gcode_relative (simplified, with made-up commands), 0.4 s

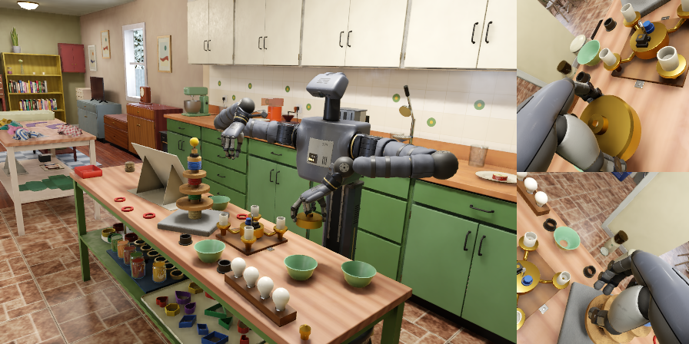R 429 -211 321, 0 0 -100, 98 21 0, 25, tips 15 27 125, 24 66 125, 6 67 125, -10 41 66, -22 39 59. L 430 186 160, 0 0 -100, -69 72 0, 87, tips 15 3 124, 24 -98 125, 6 -99 125, -10 -42 56, -22 -42 51. Base. Camera 1495 921 663, -71 -66 -26, -69 73 3

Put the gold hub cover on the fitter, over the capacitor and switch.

T1 G91 G1 X0.0 Y0.0 Z0.0 A0.0 B0.0 C0.0 S24.4
T2 G91 G1 X1.0 Y-3.8 Z5.3 A0.0 B0.0 C0.0 S72.2
